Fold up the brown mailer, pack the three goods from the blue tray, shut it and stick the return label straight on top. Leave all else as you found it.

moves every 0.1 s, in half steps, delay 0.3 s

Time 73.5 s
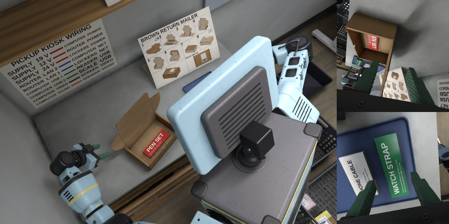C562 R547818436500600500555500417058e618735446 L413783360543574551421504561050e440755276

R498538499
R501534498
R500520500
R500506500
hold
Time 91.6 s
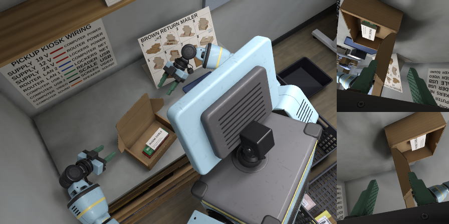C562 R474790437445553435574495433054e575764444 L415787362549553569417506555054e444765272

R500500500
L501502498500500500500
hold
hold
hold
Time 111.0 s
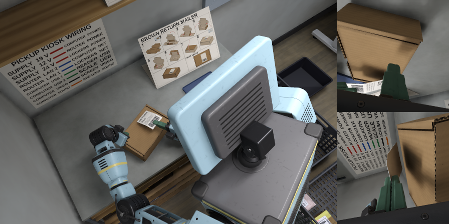C562 R461804395412517544515599492000e550770432 L432804386528587541417500556000e452766295

R501500502
hold
hold
hold
R499500502
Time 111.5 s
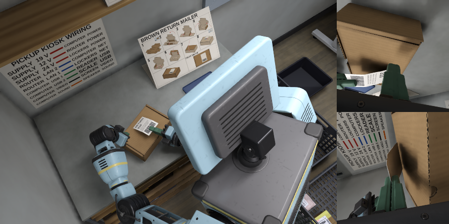C562 R459804393412517543515599492000e548771430 L432804386528587541417500556000e452766295

hold
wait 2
R503512505 L517504528
R507524510 L536508556
R511530514 L544510569
R509524511 L543512567
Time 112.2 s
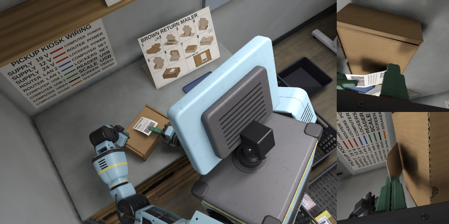C562 R459804393411517543515599492000e549771430 L432804387528587542417500555000e452765297

R503514505 L540520562
R499506502 L536528554
L523528534
L509526511
L498522499
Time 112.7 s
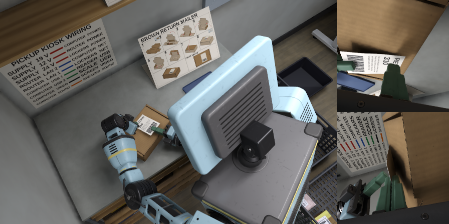C562 R460810396411517543515599492000e551773430 L444809405528587541417500556000e461762313

L499518498
hold
R501500498500500500510
R501500498500500500508
hold
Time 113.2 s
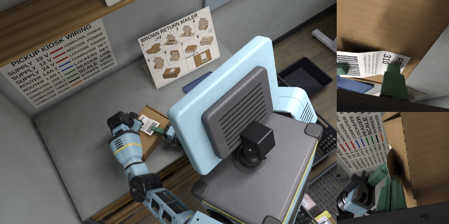C562 R460810396412517543515599492000e551773430 L445813407528587542417500556000e463762314

hold
R502498501
R515498498
R530498496
R537498494e514498508
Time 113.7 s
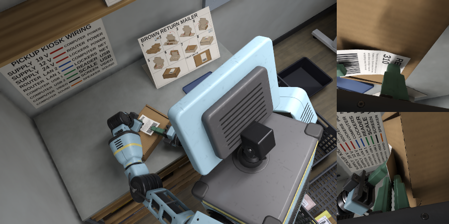C562 R461810395412517543515599492007e551773430 L445813407528586542417499556000e463762314

R538494499 L498510499
R543482531 L498500499
R553472568 L503490497
R555466583e575446557 L526488483
R552468578 L552494465
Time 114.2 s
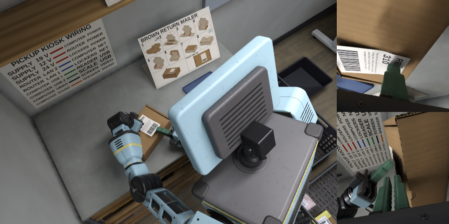C562 R470809395411517543516598492007e558772434 L445813407528586542417500556000e463762314

R535480550 L546510465
R513490520 L520520483
R501498504 L502520499
hold
L500502500
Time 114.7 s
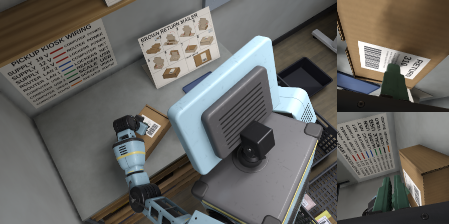C562 R482802412412517543516598492007e573762445 L453812401527587542417499555000e461771305

L500492500
L521488485
L549492467e494530457
L549510467
L523520484
